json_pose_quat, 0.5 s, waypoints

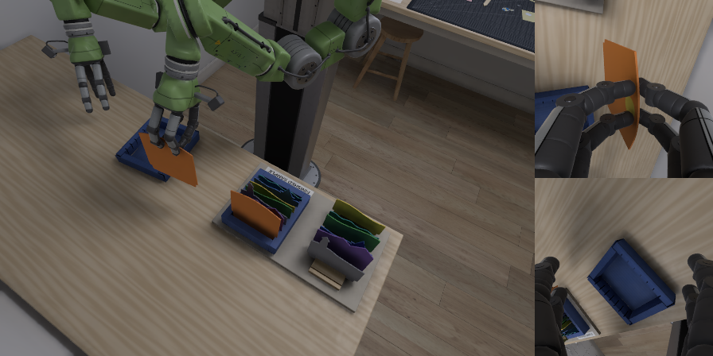R 487 -257 979, 31 35 -89, -56 -68 -46, 126, tips 19 -74 147, 18 74 147, -18 74 147, -18 -74 147. L 529 41 1050, 38 0 -93, 92 13 37, 0, tips 18 16 147, 18 3 140, -18 4 140, -18 18 146. Base. Camera 811 417 1574, -50 -26 -82, -54 84 6
{"right": {"position": [0.487, -0.257, 0.979], "rotation": [0.222, -0.913, 0.330, -0.089], "gripper": 0.126, "thumb": [0.019, -0.074, 0.147], "index": [0.018, 0.074, 0.147], "middle": [-0.018, 0.074, 0.147], "ring": [-0.018, -0.074, 0.147]}, "left": {"position": [0.529, 0.041, 1.050], "rotation": [0.143, 0.648, 0.737, 0.128], "gripper": 0.000, "thumb": [0.018, 0.016, 0.147], "index": [0.018, 0.003, 0.140], "middle": [-0.018, 0.004, 0.140], "ring": [-0.018, 0.018, 0.146]}, "base": [0.000, 0.000, 0.000]}

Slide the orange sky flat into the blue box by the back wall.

{"left": {"position": [0.506, -0.078, 1.041], "rotation": [0.143, 0.638, 0.746, 0.125], "gripper": 0.001, "thumb": [0.018, 0.013, 0.146], "index": [0.018, 0.008, 0.137], "middle": [-0.018, 0.007, 0.138], "ring": [-0.018, 0.014, 0.145]}}
